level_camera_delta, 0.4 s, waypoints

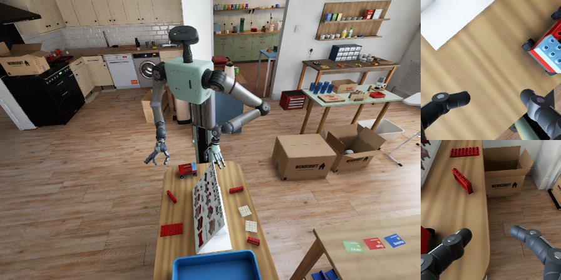R -389 964 993, 5 57 -82, -100 -3 -8, 47, tips 0 -33 144, 23 102 129, 0 31 146, -23 102 129. L -23 959 990, -21 95 -24, -79 -2 62, 59, tips 0 46 144, 23 -101 131, 0 -31 132, -23 -103 129. Base. Camera 1883, -2 61 79, 100 3 0

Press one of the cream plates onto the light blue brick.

R500499501500500500501t500500500i500500500m500500500r500500500 L547506462500465498480t500484485i500498498m500505499r500500500 B500500500
